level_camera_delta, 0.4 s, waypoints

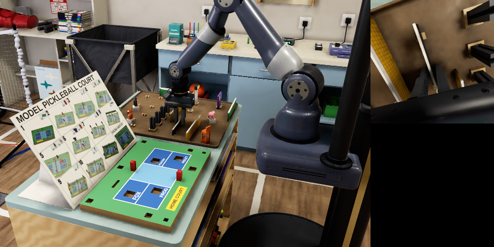R -15 629 1291, 0 100 0, -95 0 30, 18. Base. Camera 656, 1 44 90, 100 -1 0

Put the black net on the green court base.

R500501499500500500482
